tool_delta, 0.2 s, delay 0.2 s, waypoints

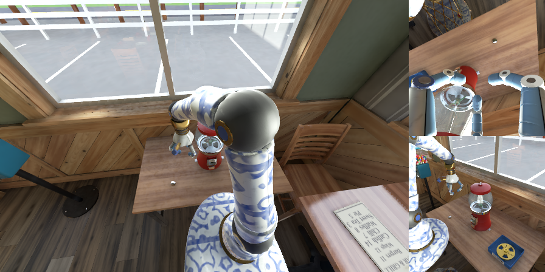R -92 562 393, 0 100 0, -71 0 71, 44, tips 0 -30 132, 26 15 132, -25 15 132. Base. Head -7 49. Camera 884, 0 75 66, 100 0 0

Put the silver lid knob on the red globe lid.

R528514540500500464500t500500500i500500500m500499499 B500500499
